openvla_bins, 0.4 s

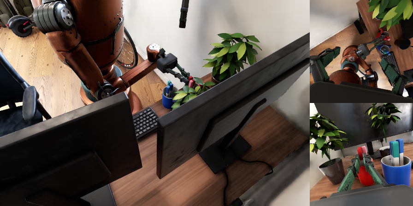R 157 -115 926, 61 62 -49, -79 51 -35, 14. L 123 -367 820, 1 57 82, -17 81 -56, 138. Camera 822, 0 -57 -82

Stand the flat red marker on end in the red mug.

128 128 128 128 128 128 48 128 128 128 128 128 128 255
